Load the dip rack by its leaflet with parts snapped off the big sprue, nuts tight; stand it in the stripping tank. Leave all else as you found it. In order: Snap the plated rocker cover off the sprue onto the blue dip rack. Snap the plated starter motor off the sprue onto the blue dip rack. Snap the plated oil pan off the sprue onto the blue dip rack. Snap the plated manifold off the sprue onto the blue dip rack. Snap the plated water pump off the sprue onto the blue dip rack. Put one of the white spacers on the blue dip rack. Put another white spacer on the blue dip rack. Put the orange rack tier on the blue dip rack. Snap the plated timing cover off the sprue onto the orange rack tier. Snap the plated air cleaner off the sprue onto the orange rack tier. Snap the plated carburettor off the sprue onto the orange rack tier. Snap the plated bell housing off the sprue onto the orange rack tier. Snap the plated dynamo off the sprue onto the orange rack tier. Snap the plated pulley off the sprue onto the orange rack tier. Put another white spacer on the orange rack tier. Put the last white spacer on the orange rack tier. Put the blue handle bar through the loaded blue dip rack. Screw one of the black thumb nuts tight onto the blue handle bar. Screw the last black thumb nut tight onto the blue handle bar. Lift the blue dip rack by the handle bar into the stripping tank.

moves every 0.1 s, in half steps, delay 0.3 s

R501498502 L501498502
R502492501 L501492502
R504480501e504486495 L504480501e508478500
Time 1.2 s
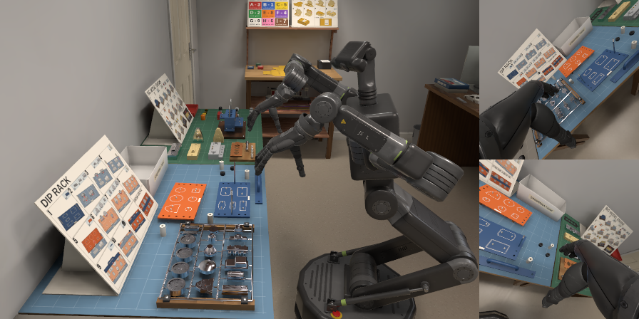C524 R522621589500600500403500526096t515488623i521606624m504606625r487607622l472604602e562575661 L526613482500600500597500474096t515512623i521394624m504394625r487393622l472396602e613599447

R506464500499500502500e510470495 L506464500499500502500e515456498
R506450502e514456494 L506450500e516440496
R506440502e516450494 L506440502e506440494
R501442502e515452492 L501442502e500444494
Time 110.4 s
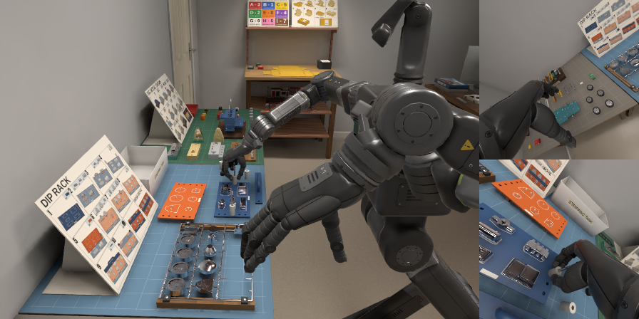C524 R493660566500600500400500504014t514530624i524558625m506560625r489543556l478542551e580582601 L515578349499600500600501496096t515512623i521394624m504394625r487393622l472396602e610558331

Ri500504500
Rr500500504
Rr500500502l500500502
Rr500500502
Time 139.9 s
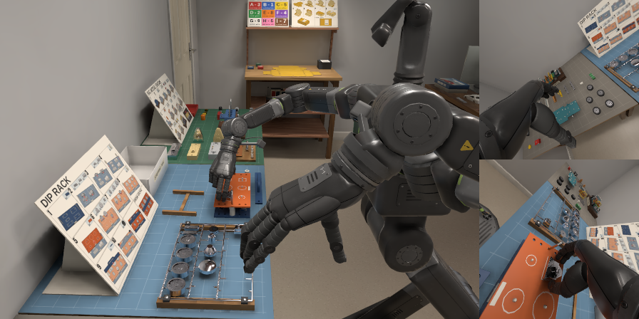C524 R484654523485599502481500402048t515516625i523580625m506578625r490540563l479539558e554590591 L515578349500600500600501496096t515512623i521394624m504394625r487393622l472396602e610558331

R500498500
R500494500
R498486501
R499478503
R499472494t500497500i500503500m500503500
R497470479500498500500
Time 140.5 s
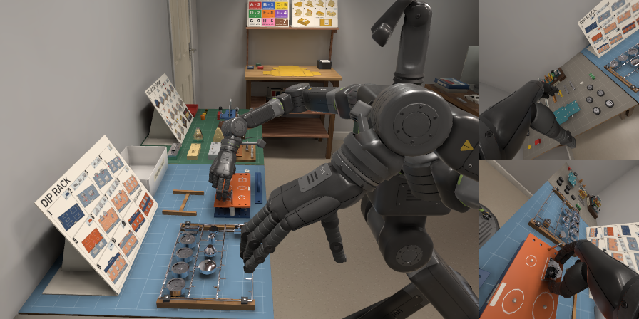C524 R484654523485599502481500402047t515516625i523578625m506578625r490540566l479539560e554590591 L515578349500600500600500496096t515512623i521394624m504394625r487393622l472396602e610558331

R493474452
R489488426500496500500e450498471
R487500404501494497500
R486508393500494496500
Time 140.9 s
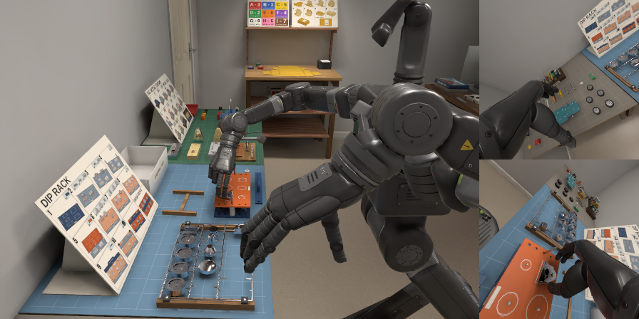C524 R484649521485599502482500402051t515514625i523580625m506580626r490540566l479539560e554589591 L515578349499600500600501496096t515512623i521394624m504394625r487393622l472396602e610558331

R486508389499494494500
R486510389499494494500
R485510390499494494500e429510426
R486510392499494494500e433508421
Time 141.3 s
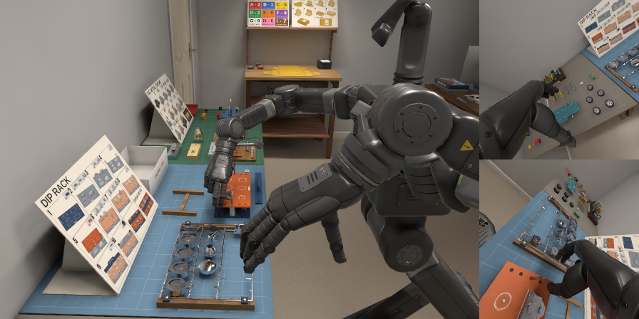C524 R482649502487599502485500401052t515513625i523580625m506580626r490540566l479539560e543590584 L515578349500600500600500496096t515512623i521394624m504394625r487393622l472396602e610558331

R486508392498494492500e437506415
R486508389498494492500
R486508389497494493500
R487508391497494495500
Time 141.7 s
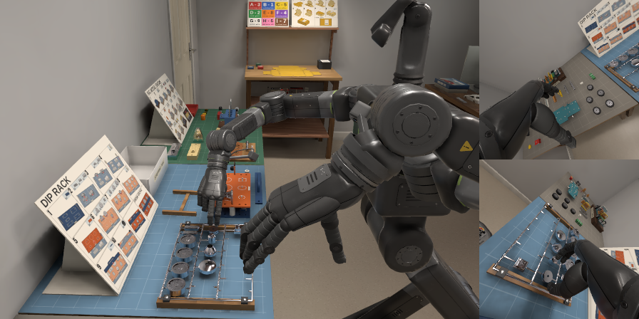C524 R480651481491600502489501401052t515513625i523580625m506580626r490540566l479539560e529592569 L515578349500600500600500496096t515512623i521394624m504394625r487393622l472396602e610558331

R486510393497494495500
R487512400499494494500
R490516418e478510413
R494524445499498498500e488510439
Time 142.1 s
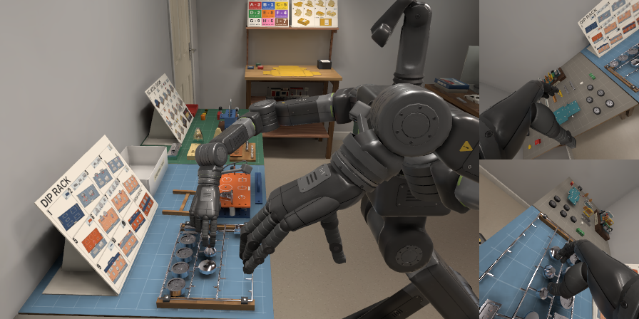C524 R477653459497600500493500400052t515513625i523580625m506580626r490540566l479539560e519595551 L514578349500600500600500496096t515512623i521394624m504394625r487393622l472396602e609558331

R498530472e497514466
R500538491e502520481
R500534500
R500526504
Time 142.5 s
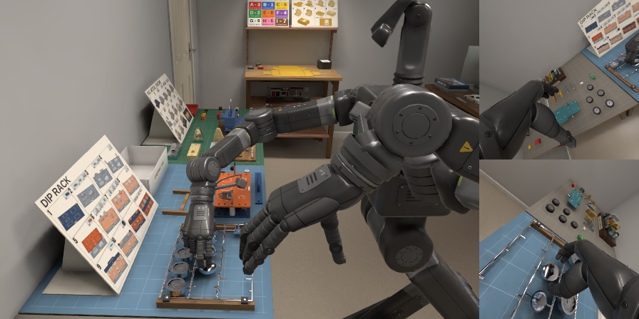C524 R476657444500600500496500400052t515513625i523580625m506581626r490540566l479539560e515597534 L514578349500600500600500496096t515512623i521394624m504394625r487393622l472396602e609558331

R501514502
hold
hold
hold
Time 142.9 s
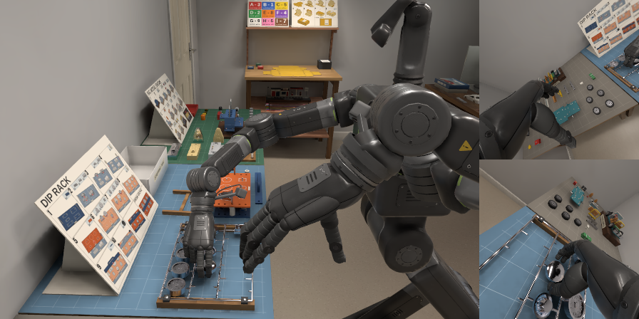C524 R476663443500600500496500400052t515513625i523580625m506581626r490540566l479539560e515601532 L514578349500600500600500496096t515512623i521394624m504394625r487393622l472396602e609558331

Rt500506500i500495500m500495500
hold
Ri500495500m500495500
R501498502499498498500t500500499i500495500m500495500
Rt500499500i500495500m500495500
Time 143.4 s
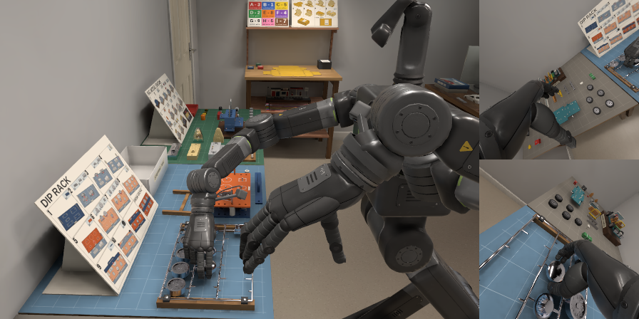C524 R476663443500600500496500400048t515516625i523578626m506578626r490540566l479539560e516602532 L515578349500600500600500496096t515512623i521394624m504394625r487393622l472396602e609558331

Ri500495500m500495500
Rt500507499i500497499m500497499
Rt501522496i499492498m500492497r500501498l500501498
Rt503535490i499486496m500487494r500500497l501500497
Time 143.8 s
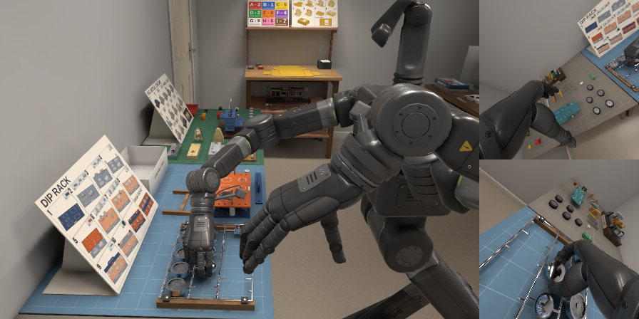C524 R476663443500600500497500400042t515516624i524573626m506573626r490540566l479539560e516602531 L514578349500600500600500496096t515512623i521394624m504394625r487393622l472396602e609558331

Rt503536489i498483496m500484494
Rt504536488i498481495m499482494r500500497l501501497
Rt504528493i498485497m499486496r500500497l501500497
Rt504525494i498486497m499487496
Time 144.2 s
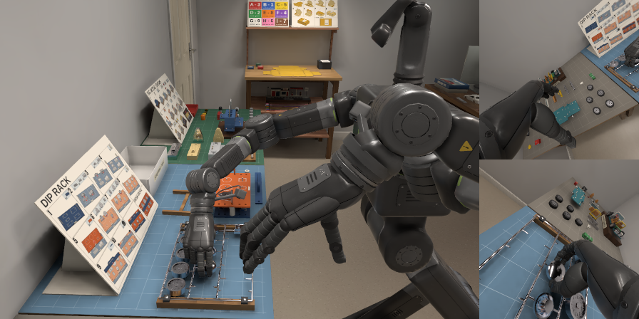C524 R476663444500600500497500400038t514519624i524572625m506572625r490540564l479539558e516602531 L514578349500600500600500496096t515512623i521394624m504394625r487393622l472396602e609558331

Rt504527493r500500497l500500498
Rt504531491i498484496m500485495l500500498
Rt505534489i498482495m500484494r500501497
Rt505536488i498481495m500483494l500501498
hold
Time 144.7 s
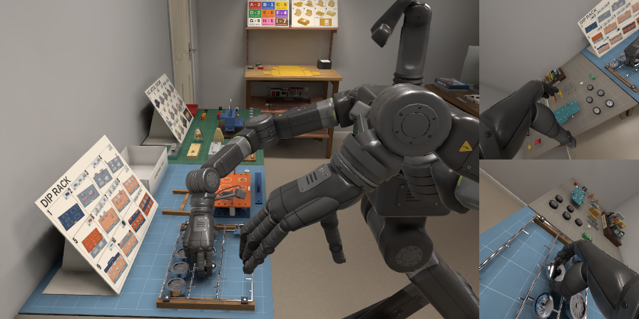C524 R476663443500600500497500400038t514519624i524572625m506572625r490540559l479539554e516602531 L514578349500600500600500496096t515512623i521394624m504394625r487393622l472396602e609558331

R503496501r499501499
hold
Rr499501499l500501499
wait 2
R503490501t506536488r500502499
R503484501
R503476501
R503468501
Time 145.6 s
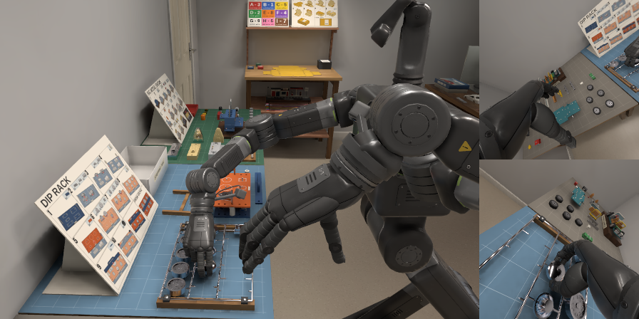C524 R476663443500600500497500400037t514519624i524572625m506571625r490542556l478541551e516602532 L514578349500600500600500496096t515512623i521394624m504394625r487393622l472396602e609558331

R503468501
R503488505t503528492i498484496m500487495
Rt502525493i498486496m500489496
Rt501526493
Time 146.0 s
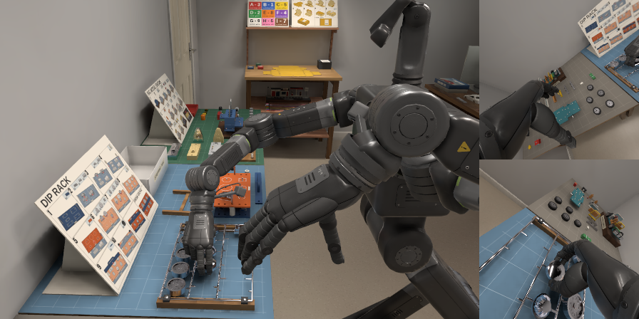C524 R476660443500600500497500400037t516520624i524572626m506571625r490543556l478542551e515600532 L514578349500600500600500496096t515512623i521394624m504394625r487393622l472396602e609558331

hold
hold
hold
R502480508500504500500t500521495i499489498m500491497
